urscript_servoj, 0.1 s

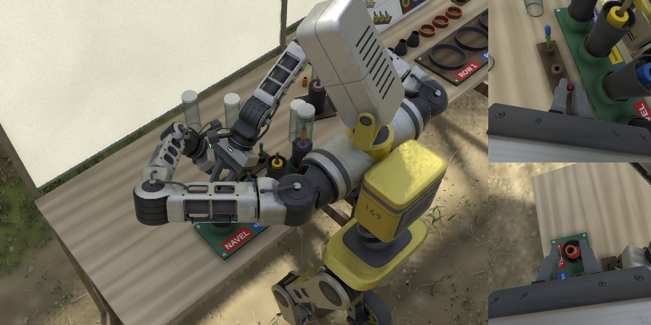R joints 119 -15 -101 94 -73 38 19, 264 265 200, 1 57 -82, 100 -1 0, 32. L joints 95 54 -114 101 -44 65 -93, 367 145 79, -35 -59 -73, -86 51 0, 10. Torso joints 416. Base. Camera -386 707 1261, 49 -39 -78, -65 -76 -3
servoj([2.0810, -0.2582, -1.7592, 1.6391, -1.2678, 0.6647, 0.3273]) # right
rq_move(180) # right
servoj([1.6626, 0.9406, -1.9877, 1.7672, -0.7687, 1.1278, -1.6153]) # left
rq_move(231) # left
set_torso([0.416])
set_base([0.000, 0.000, 0.0000])

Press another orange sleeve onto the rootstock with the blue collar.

servoj([2.1524, -0.1633, -1.7314, 1.7185, -1.2176, 0.7004, 0.3468]) # right
servoj([1.6648, 0.9396, -1.9883, 1.7686, -0.7710, 1.1270, -1.6119]) # left
rq_move(235) # left
set_torso([0.415])
set_base([0.000, 0.000, 0.0001])
